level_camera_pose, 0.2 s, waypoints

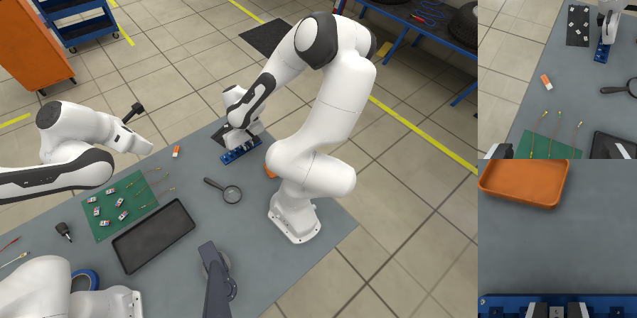R 44 866 588, 29 87 -41, -81 0 -59, 18. L -341 614 448, 30 87 40, 82 -1 -58, 80. Camera 897, 0 86 51, 100 0 0
R511717397529587459419500441018 L415654362530587540582499442080

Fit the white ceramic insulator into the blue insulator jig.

R511711398
